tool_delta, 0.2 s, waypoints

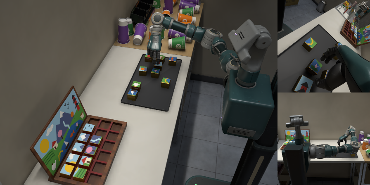R 107 926 1354, 0 100 0, -14 0 -99, 50, tips 14 14 124, 24 79 125, 6 79 125, -10 40 66, -21 39 59. Base. Camera 1032, 0 66 75, 100 0 0

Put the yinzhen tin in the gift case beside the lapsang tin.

R500501499500500500500t500499500i500499500m500500500r500499500l500500500 B500473499
